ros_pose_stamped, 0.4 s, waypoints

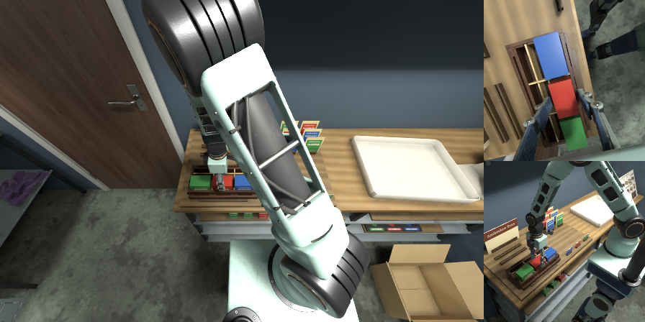R 368 215 911, 0 0 -100, -100 0 0, 62. Base. Head 0 55. Camera -8 135 1581, 57 0 -82, 0 -100 0
pose: {position: {x: 0.3685, y: 0.2154, z: 0.9111}, orientation: {x: -0.708, y: 0.707, z: 0.000, w: 0.001}}
gripper: {position: 0.0622}
base: {forward: 0.0000, left: 0.0000, turn_left: 0.000}
head: {pan: -0.001, tilt: 0.960}

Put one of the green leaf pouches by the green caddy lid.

pose: {position: {x: 0.3863, y: 0.1809, z: 0.9408}, orientation: {x: -0.707, y: 0.707, z: 0.000, w: 0.003}}
gripper: {position: 0.0572}
base: {forward: -0.0002, left: -0.0002, turn_left: 0.000}
